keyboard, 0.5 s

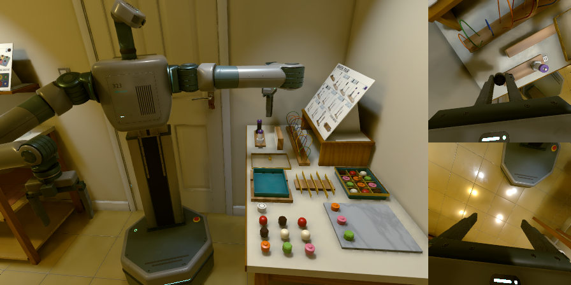R -516 557 602, 0 100 0, 98 0 18, 128. L 297 506 1346, 1 100 0, -45 0 -89, 31. Base. Camera 635, -3 45 89, 100 6 0

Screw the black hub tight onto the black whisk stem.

L> a42 r8 s9 q10 x31
